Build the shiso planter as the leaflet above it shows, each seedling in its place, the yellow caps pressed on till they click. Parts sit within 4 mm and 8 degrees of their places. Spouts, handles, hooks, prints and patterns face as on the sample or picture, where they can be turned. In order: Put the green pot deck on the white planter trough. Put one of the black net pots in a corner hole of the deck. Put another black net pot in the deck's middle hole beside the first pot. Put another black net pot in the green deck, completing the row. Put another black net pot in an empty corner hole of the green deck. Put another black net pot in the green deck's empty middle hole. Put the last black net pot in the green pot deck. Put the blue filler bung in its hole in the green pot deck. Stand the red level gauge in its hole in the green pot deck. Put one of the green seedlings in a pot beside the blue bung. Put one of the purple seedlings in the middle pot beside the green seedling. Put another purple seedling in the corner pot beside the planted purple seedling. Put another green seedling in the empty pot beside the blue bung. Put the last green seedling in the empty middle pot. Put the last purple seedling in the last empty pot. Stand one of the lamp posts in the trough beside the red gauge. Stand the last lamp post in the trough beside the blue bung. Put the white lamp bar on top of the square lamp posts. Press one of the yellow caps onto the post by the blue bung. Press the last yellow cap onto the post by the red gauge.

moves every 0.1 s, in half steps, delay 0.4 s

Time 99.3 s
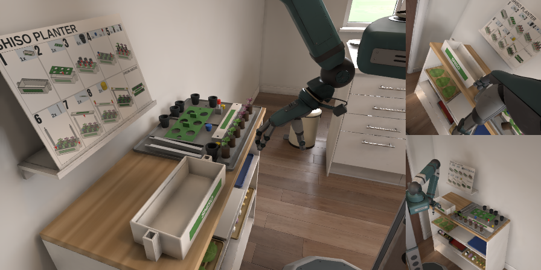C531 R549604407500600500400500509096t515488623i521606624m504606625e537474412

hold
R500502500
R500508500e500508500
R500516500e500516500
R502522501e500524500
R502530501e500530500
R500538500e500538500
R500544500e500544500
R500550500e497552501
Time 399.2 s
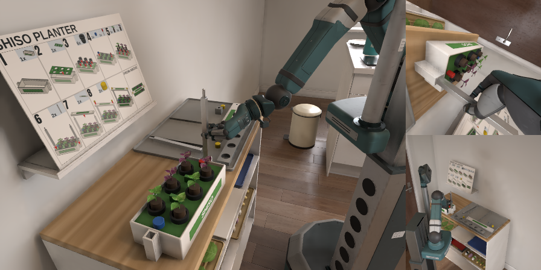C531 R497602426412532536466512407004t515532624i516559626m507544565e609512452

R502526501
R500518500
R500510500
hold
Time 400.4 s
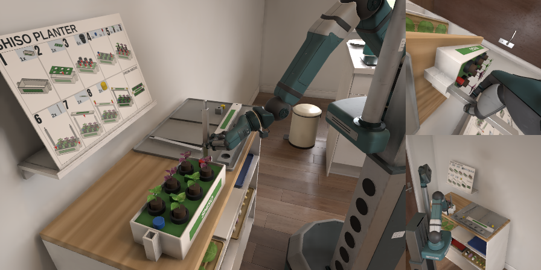C531 R498611426412531535467512406004t515532624i516559626m507544565e604517450

Rt501490499i500511499m500499503
Rt501494500i500508500m500498504
Rt500498500i500504500m500500507
Rt500501500m500500506
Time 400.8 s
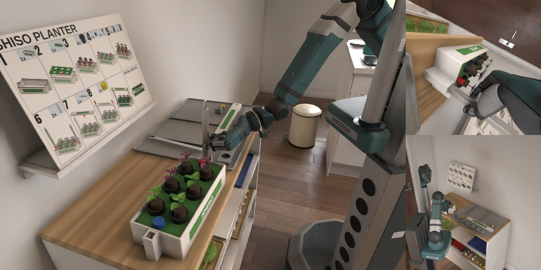C531 R498611426412531535467512406008t514530625i516561626m507544565e604517450

Rm500501504
Rm500500502
Rm500500502
hold
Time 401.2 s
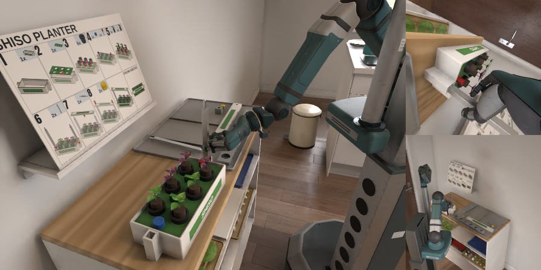C531 R498611426412531535467512406018t515524625i515570626m507543570e604517450

hold
hold
R507494498500500500500
R517486495500498500500
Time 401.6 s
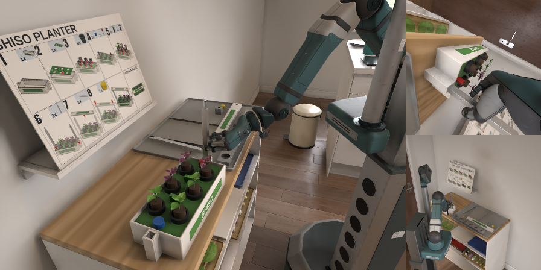C531 R498611426412531535467512406017t515524624i515570626m507543574e604517450

R529474489500496500500
R542470489t500501500i500498499
R546480508496502494500t500504499i500494498m500500499
R546496531491508490500t500503500i500497500m500501500
R540516554488514485500t500503500i500497500m500500499
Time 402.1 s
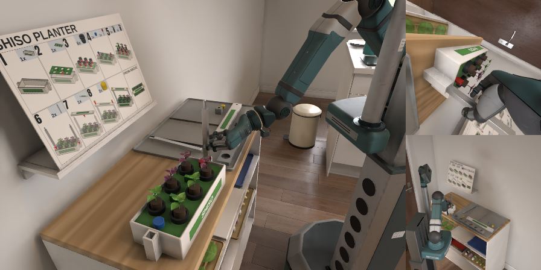C531 R500609425411531535468512406017t515524624i515570626m507543574e607514451

R528532571485520482500t501504499i501495499m500500497
R499540576483524481500t500499500i499500500m500500501
R471542575483526481500t500499500i500502500
R452538570484524484500
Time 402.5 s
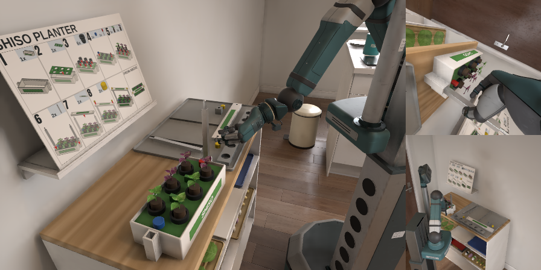C531 R510606429414537535466509407012t515527624i515566625m507543574e613509454

R444534561486522486500
R445530548487518489500
R450524540489516490500
R460518530492512493500
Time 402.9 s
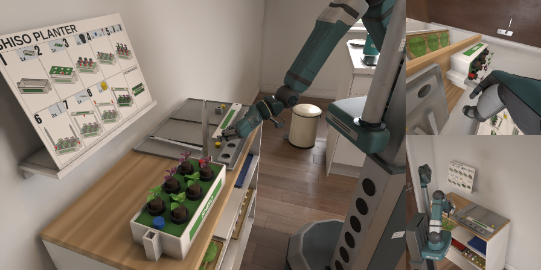C531 R508615445427553544451504413011t515528624i515565625m507543574e608512458

R469514523493508495500
R478508514497506497500
R487504508
R495500502498502499500
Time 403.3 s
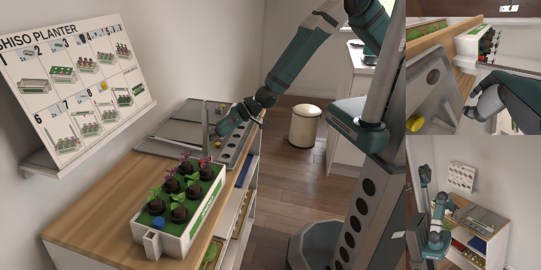C531 R498621454437562547441502419012t515528624i516566625m507543575e602517461

R499500502
R500500500500500500500
hold
hold
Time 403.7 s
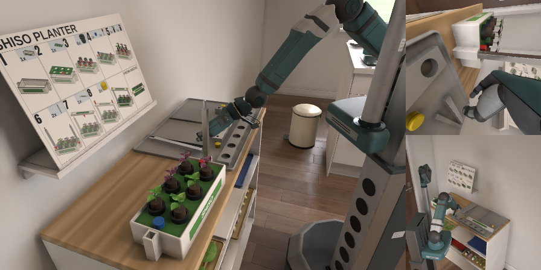C531 R493624457442565548437501422012t515528624i516566625m507543575e598521462

hold
B504500500
B516500500
B532500500
B545500500
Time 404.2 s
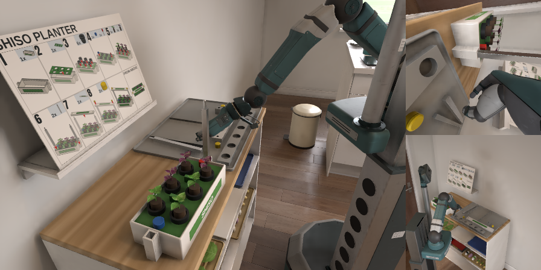C531 R492624457442566548437501422012t515528624i516566625m507543575e598521462

B551500499
B550500499
B541500499
B527500500
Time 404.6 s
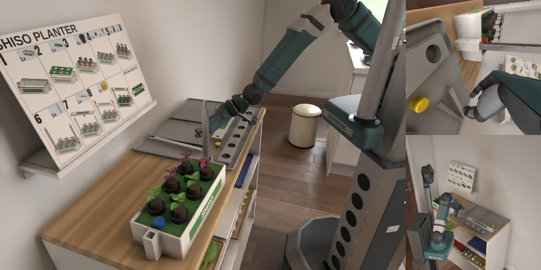C531 R491624466442566548437501422012t515528624i516566625m507543575e597521469

B513500501
B511500508
B522500519
B538501532
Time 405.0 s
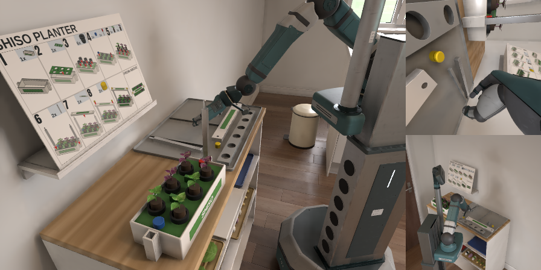C531 R488624487442566548437501423012t515528624i516566625m507543575e594521489

R500500506 B550502541
R500500500 B555502544
B554502543
B549502540
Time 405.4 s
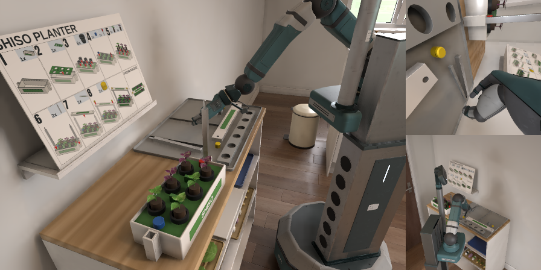C531 R487624487440566546440501420012t515528624i516566625m507543575e593521495

B540501532
R501500498 B526501520
hold
R501498498
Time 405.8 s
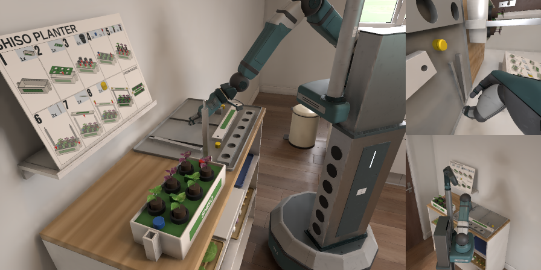C531 R483624488435566537451501413012t515528624i516566625m507543575e588521508

hold
hold
hold
hold
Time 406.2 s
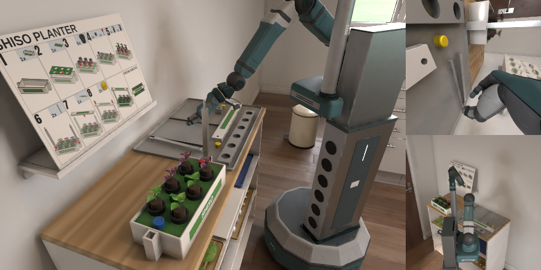C531 R482624488433566534455501411012t515528624i516566625m507543575e584521515

hold
R492502499
R480506495
R462512489
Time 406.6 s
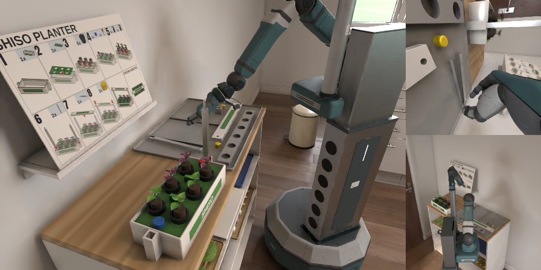C531 R482624488433566534455501411012t515528624i516566625m507543575e584521515

R445516483
R431520478
R426522476
R431520478
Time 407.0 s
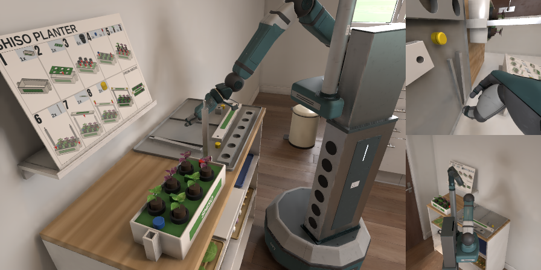C531 R477625486433566534455501411012t515528624i516566625m507543575e581524514

R443516482
R455512484
R464510487
R478508490
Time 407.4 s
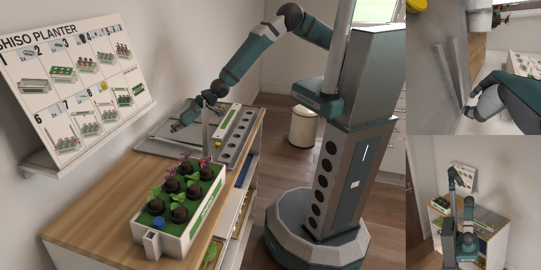C531 R462630482433566535455501411012t515528624i516566625m507543575e573537512

R489504494
R495500496
R498500499
hold
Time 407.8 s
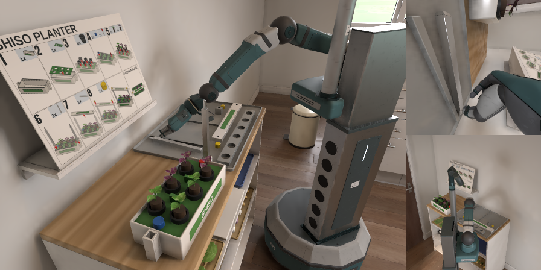C531 R454632479433566534455501411012t515528624i516566625m507543575e570545511

R500500500
hold
hold
R501506498499500502500
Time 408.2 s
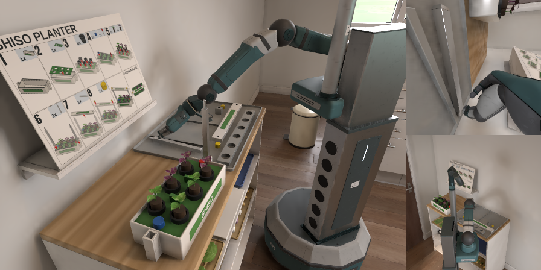C531 R453632479433566534455501411012t515528624i516566625m507543575e569546510

R501514498499500504500
R501520498501500504500
R501522498501498504500
R501518498
R501510498499500502500
R499502496
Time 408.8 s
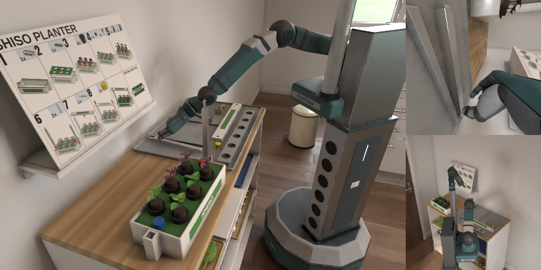C531 R453634478432565534455500411012t515528624i516566625m507543575e569547510

R496500492
R495500490
R496500488500498500500
R497500490
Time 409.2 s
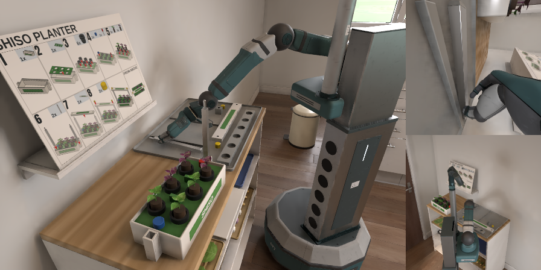C531 R453638478430563534456499410012t515528624i516566625m507543575e568550510

R498500495
R497498497
hold
hold
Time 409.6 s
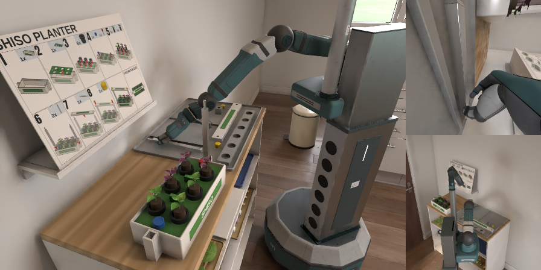C531 R452638476430564533456499410012t515528624i516566625m507543575e568551509

R502500501
hold
R501500503502500501500
R502502505
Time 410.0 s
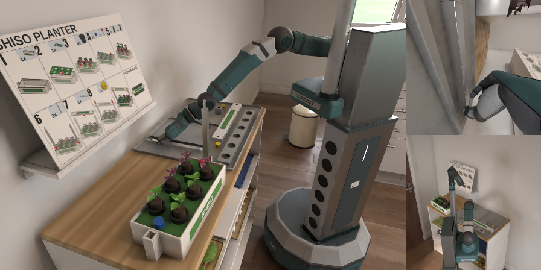C531 R452638475430564533457499410012t515528624i516566625m507543575e568552509

R502508505504498501500
R502512505t500502500i500498500
R501512503i500499500m500500499
R502510501i500498500m499500500
Rt500501500i500499500m500500499
Rm499500500
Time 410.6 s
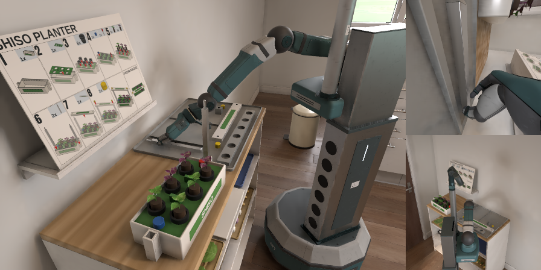C531 R452638476429563533457500410012t515528624i516566625m507543575e568552509

Rt500501500m500500499
Rm500500498
Rm500500497
Rt500501500i500499500
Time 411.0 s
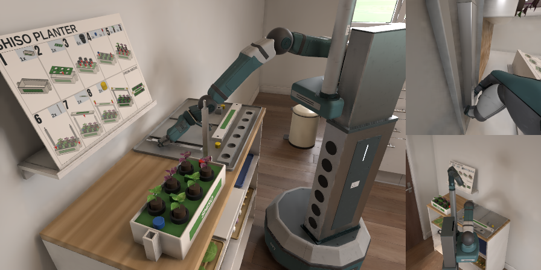C531 R452640476429562533458500409009t515530624i516564625m506543574e567553509

hold
Rt500501500m500500499
Rt500501500i500499500
hold
Rm500500501
Rt500498500i500501500m500500502
Rt500497500i500502500
Ri499502500m500500502
Ri499502500m500500502
Ri499502501
R500498500i500501500
R500490500t500499501
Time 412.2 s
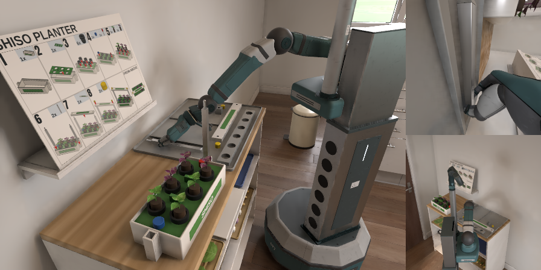C531 R452640476429562533458500409009t515530624i516564625m506543572e567553509

R500478500i500499500
R500470500
R500466500
R502474501
R502484501
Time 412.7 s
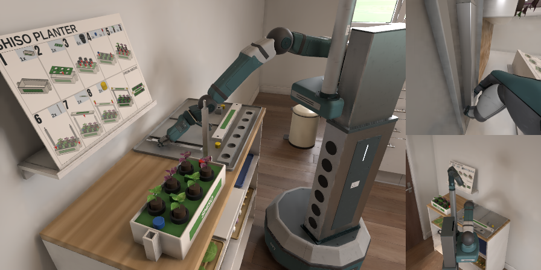C531 R452639476429562533458500409012t515528624i515566625m506543574e568552509

R500492500
R499496502
hold
hold
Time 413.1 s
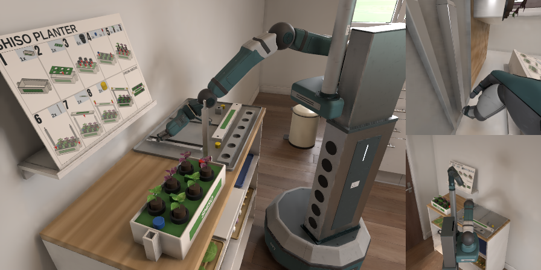C531 R452634476429562533458500409012t515527625i515566626m506543574e569549509

hold
R498510499
R496520499501500503500
R496530499
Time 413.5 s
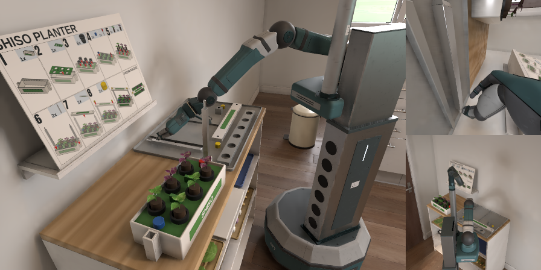C531 R452632476429562533457500409012t515528625i515566626m506543574e569548509

R498530499t500503499i500498499
R500526500500500500500t500502500i500498500
R500514500
R501508498
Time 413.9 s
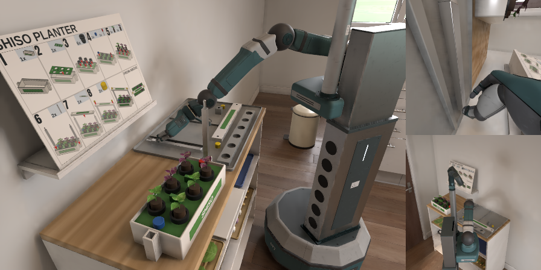C531 R451635476429562533458500409012t515528625i515566626m506543574e568550509

hold
hold
R502498501t500506500i500494500
hold
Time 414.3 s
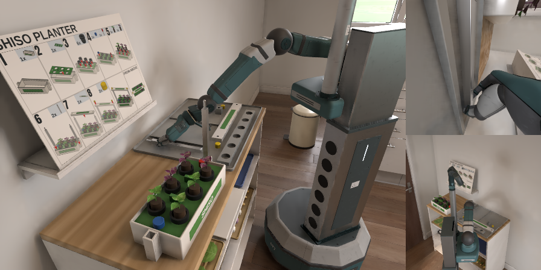C531 R451640476429562533458500409009t515529625i515564626m506543574e567554509

Rt500506500i501493500
Rt500503499i500496499
Rt501505498i501494498m500500498
Ri501495498m500500497
Rm500500497
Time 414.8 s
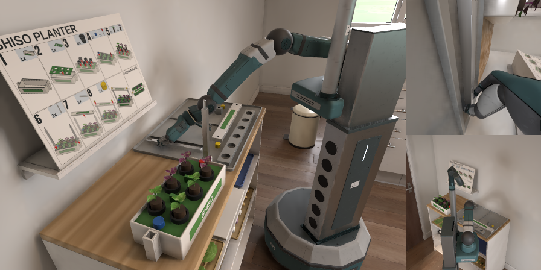C531 R451640476429561533458500409005t515533625i515561626m506543574e567554509

Rm500500497
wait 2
R501490503i500496499m500500499
R505480504t500504499
R509460503501500503500i500497499
R514442503501498503500
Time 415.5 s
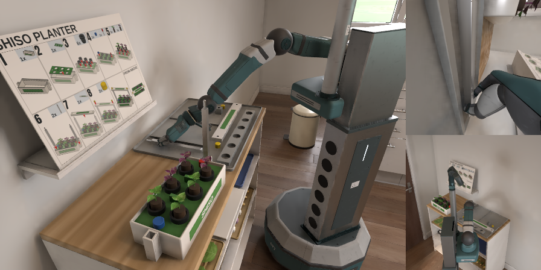C531 R451640476429562533458500409004t515533625i516560626m506544570e567554509

R520432497503496503500
R524428487502494505500
R528430480502494507500
R536432477502492507500m500500501
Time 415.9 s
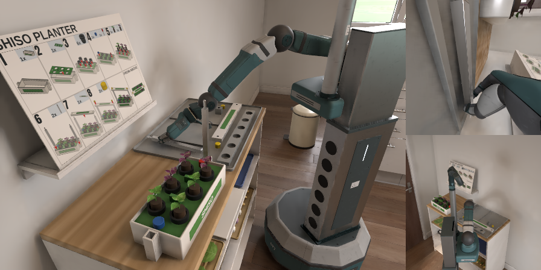C531 R452636476428561533458500409004t515533625i515560626m506544569e568550509

R543438475504492508500
R548442472504490508500
R552448472503490510500
R559454472503490510500
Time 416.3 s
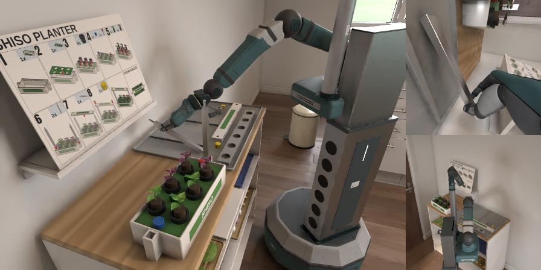C531 R457621474424557532461500408004t515533625i515560626m506544569e574537509

R565462472503488510500
R569470473503488510500
R570478476504488512500
R569484480504488512500
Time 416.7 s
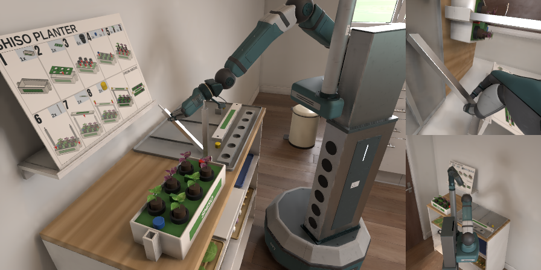C531 R469607467418551527469500405004t515533625i515560626m506544570e585522509

R561492483503490510500
R548498489502494507500
R534500493501496504500
R520502497501498503500
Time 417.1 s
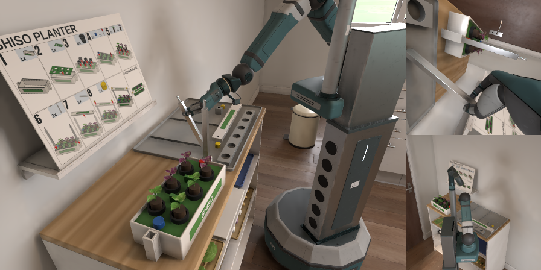C531 R482601462413544521476500403004t515533625i515560626m506544570e592515509

R511510498502498501500
R507518498
R507530498
R511538498
